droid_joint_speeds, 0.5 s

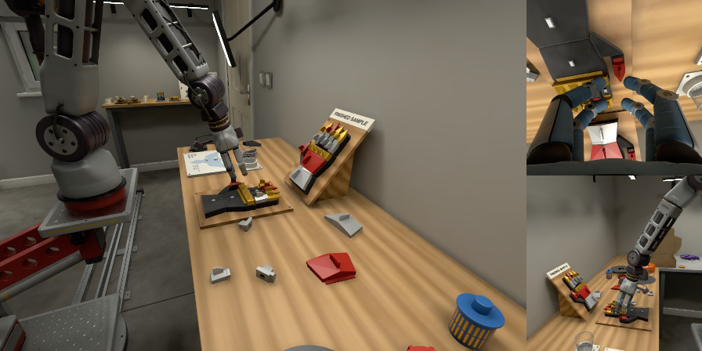R joints 18 12 136 23 16 -119, 706 -106 89, 30 2 -95, 16 98 7, 24, tips 19 -19 146, 18 21 146, -18 18 147, -18 -18 146. Torso joints 393. Base. Camera 519 -802 409, 33 84 -43, 93 -36 0

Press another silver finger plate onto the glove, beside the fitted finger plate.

[0.27, 0.15, -0.32, -0.49, 0.48, 1.62, 0.78, 0.000, 0.000, 0.000, 0.000, -0.002, 0.000, 0.000, 0.000, 0.000, 0.000, 0.000, 0.000, 0.000, 0.000, 0.000, 0.000]
